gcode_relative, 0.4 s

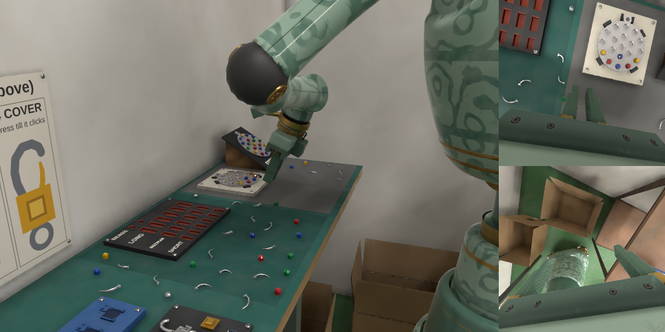R 479 -267 153, 0 0 -100, 0 -100 0, 110. L 316 386 59, 23 30 -92, 81 -59 1, 14. Base. Camera -585 639 392, 93 -21 -31, -22 -97 -1

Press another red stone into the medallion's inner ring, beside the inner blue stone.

T2 G91 G1 X-83.2 Y-8.5 Z-1.6
